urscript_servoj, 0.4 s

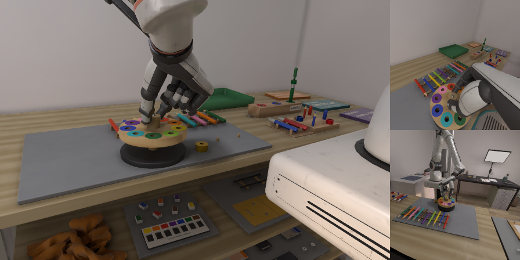R joints -56 11 134 -79 65 161, 455 245 104, 45 19 -87, 41 -91 1, 10, tips 22 45 177, 22 88 178, 10 64 89, -14 61 79, -31 59 72. Torso joints 507. Base. Camera -51 464 273, 79 -50 -35, -52 -85 4
servoj([-0.9801, 0.1947, 2.3418, -1.3871, 1.1279, 2.8066])
rq_move(237)
set_thumb([0.022, 0.045, 0.177])
set_index([0.022, 0.088, 0.178])
set_middle([0.010, 0.064, 0.089])
set_ring([-0.014, 0.061, 0.079])
set_little([-0.031, 0.059, 0.072])
set_torso([0.507])
set_base([0.000, 0.000, 0.0000])

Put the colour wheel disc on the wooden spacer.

servoj([-0.9800, 0.2096, 2.3435, -1.3944, 1.1182, 2.8274])
rq_move(255)
set_thumb([0.024, 0.065, 0.171])
set_index([0.025, 0.069, 0.172])
set_middle([0.009, 0.064, 0.089])
set_ring([-0.014, 0.060, 0.079])
set_little([-0.030, 0.059, 0.073])
set_base([0.000, 0.000, -0.0002])
